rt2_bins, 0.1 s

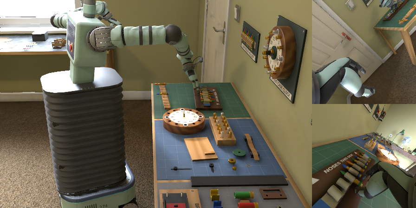R 546 -274 38, 29 -12 -95, -38 -92 0, 14, tips 13 21 104, 12 58 105, 5 37 61. L 301 420 202, 0 1 -100, -94 34 0, 26, tips 13 -12 104, 13 -66 105, 5 -36 62. Base. Camera -285 -1783 753, 33 84 -42, 93 -37 -1

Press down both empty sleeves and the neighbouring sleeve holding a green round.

0 128 128 128 128 128 128 211 128 128 128 128 128 128 128 128 129 128 128 128 128 128 128 170 128 128 128 128 128 128 128 128 128 128 128 128
